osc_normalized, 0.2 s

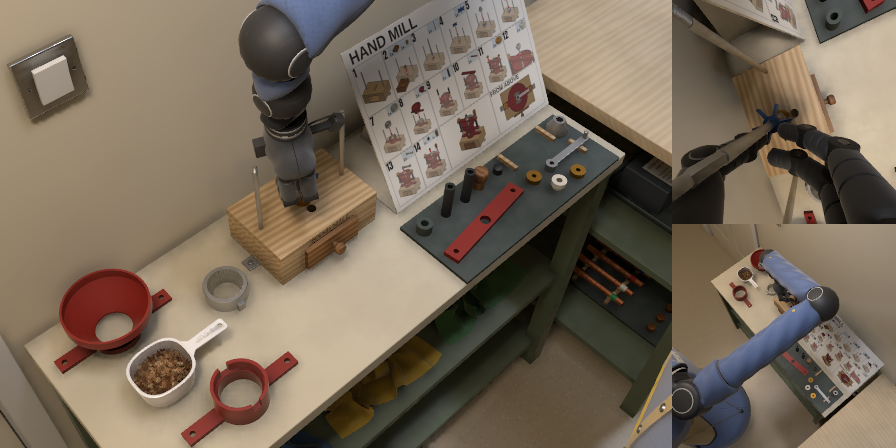R 765 -166 140, 13 -21 -97, -76 61 -23, 7, tips 0 -33 178, 15 1 172, -15 -9 162. Base. Camera 243 515 1095, 34 -53 -78, -84 -55 0

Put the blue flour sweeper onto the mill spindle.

[0.000, -0.001, -0.021, 0.000, 0.000, 0.000, 1.00, 0.000, 0.000, 0.000, 0.000, 0.000, 0.000, 0.000, 0.000, 0.000, 0.000, 0.000, 0.000]
